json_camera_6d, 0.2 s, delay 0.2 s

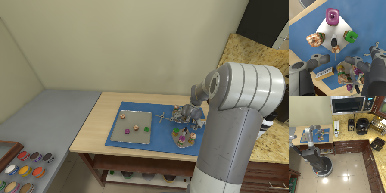R 281 189 817, -3 76 65, -80 -41 44, 40, tips 0 -33 158, 30 103 173, 0 30 161, -30 101 173. Base. Head -2 39. Camera 754, 0 -78 -62
{"arm": {"position": [0.281, 0.189, 0.817], "rotation": [-0.599, 0.507, -0.620, -0.800, -0.410, 0.437], "gripper": 0.040, "thumb": [0.000, -0.033, 0.158], "index": [0.030, 0.103, 0.173], "middle": [0.000, 0.030, 0.161], "ring": [-0.030, 0.101, 0.173]}, "base": [0.000, 0.000, 0.000], "head": [-0.036, 0.675]}

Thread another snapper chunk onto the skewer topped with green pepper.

{"arm": {"position": [0.205, 0.155, 0.819], "rotation": [-0.692, 0.447, -0.568, -0.721, -0.467, 0.511], "gripper": 0.046, "thumb": [0.000, -0.036, 0.158], "index": [0.030, 0.123, 0.159], "middle": [0.000, 0.033, 0.160], "ring": [-0.030, 0.123, 0.158]}, "base": [0.000, 0.000, 0.000], "head": [-0.036, 0.675]}
